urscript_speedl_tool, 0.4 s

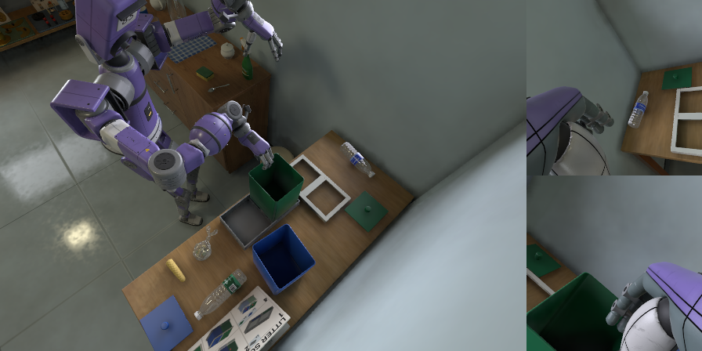R 18 836 526, 17 97 -18, 75 -24 -62, 31, tips 15 24 125, 21 70 125, 4 70 125, -12 71 122. L 5 597 818, 0 100 0, -98 0 17, 96, tips 15 12 123, 21 -106 124, 4 -106 125, -13 -107 122. Base. Camera 1145, 2 88 48, 100 -2 0

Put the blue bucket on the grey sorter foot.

speedl(in_tool([-0.146, 0.152, -0.008, -0.01, -0.03, 0.11]), a=5) # right
rq_move(163) # right
set_thumb([0.000, 0.000, 0.000]) # right
set_index([0.000, 0.000, 0.000]) # right
set_middle([0.000, 0.000, 0.000]) # right
set_ring([0.000, 0.000, 0.000]) # right
speedl(in_tool([0.000, 0.000, 0.000, 0.00, 0.00, 0.00]), a=5) # left
rq_move(0) # left
set_thumb([0.000, 0.000, 0.000]) # left
set_index([0.000, 0.000, 0.000]) # left
set_middle([0.000, 0.000, 0.000]) # left
set_ring([0.000, 0.000, 0.000]) # left
set_base([0.000, 0.000, 0.000])
